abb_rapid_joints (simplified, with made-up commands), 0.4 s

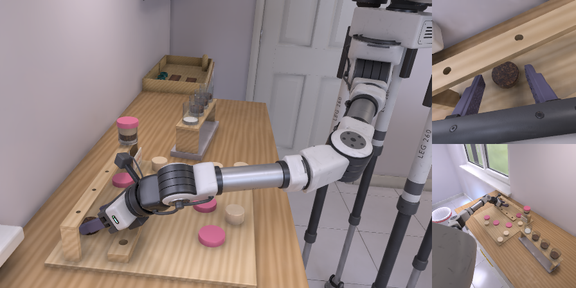R joints -38 73 82 58 71 45 49, 998 -35 43, 51 -63 -59, -78 -63 0, 61. Torso joints 677. Base. Camera 1143 601 515, -51 -75 -42, -84 53 7
MoveAbsJ [-38.3,73.3,81.7,57.7,70.8,45.4,49.0], v10, fine, tool0;
g_MoveTo 61.2;
Set_torso [676.9];
Set_base [0.0,0.0,0.0];

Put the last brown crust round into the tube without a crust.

MoveAbsJ [-35.6,72.7,81.2,54.2,70.4,44.8,50.6], v50, fine, tool0;
g_MoveTo 36.2;
